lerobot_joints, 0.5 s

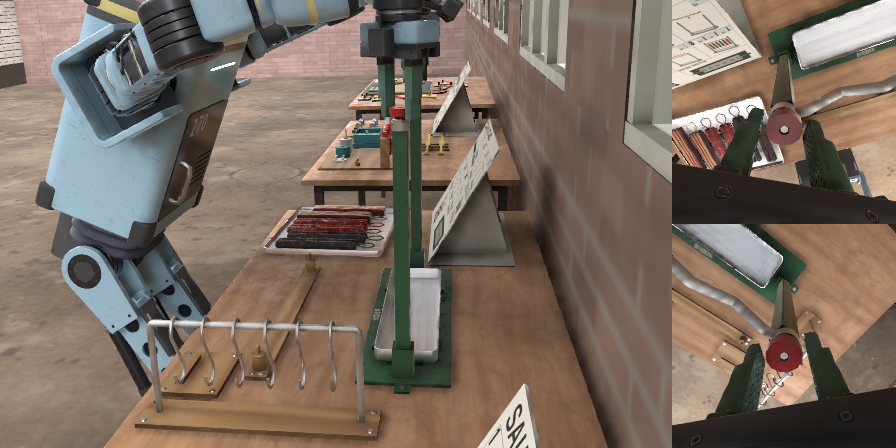R joints 138 53 -99 71 101 -105 -32, 546 -442 427, 0 0 -100, 76 -65 0, 37. L joints 135 5 -94 63 110 -99 26, 546 12 429, 0 1 -100, -53 -85 -1, 37. Torso joints 441. Base. Camera 617 -1490 576, -15 95 -29, 99 15 -4
{"right_j1.pos": 137.9, "right_j2.pos": 53.5, "right_j3.pos": -99.1, "right_j4.pos": 70.6, "right_j5.pos": 100.5, "right_j6.pos": -105.4, "right_j7.pos": -31.8, "right_grip.pos": 34, "left_j1.pos": 134.9, "left_j2.pos": 5.2, "left_j3.pos": -93.8, "left_j4.pos": 62.6, "left_j5.pos": 110.2, "left_j6.pos": -99.0, "left_j7.pos": 25.9, "left_grip.pos": 34, "t1.pos": 441.1, "forward.pos": 0.0, "left.pos": 0.0, "turn_left.pos": 0.0}

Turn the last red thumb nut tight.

{"right_j1.pos": 136.1, "right_j2.pos": 53.5, "right_j3.pos": -97.0, "right_j4.pos": 70.4, "right_j5.pos": 99.6, "right_j6.pos": -106.1, "right_j7.pos": -91.7, "right_grip.pos": 34, "left_j1.pos": 134.5, "left_j2.pos": 5.2, "left_j3.pos": -93.9, "left_j4.pos": 62.8, "left_j5.pos": 110.1, "left_j6.pos": -98.7, "left_j7.pos": 25.9, "left_grip.pos": 34, "t1.pos": 443.0, "forward.pos": 0.0, "left.pos": -0.1, "turn_left.pos": 0.0}
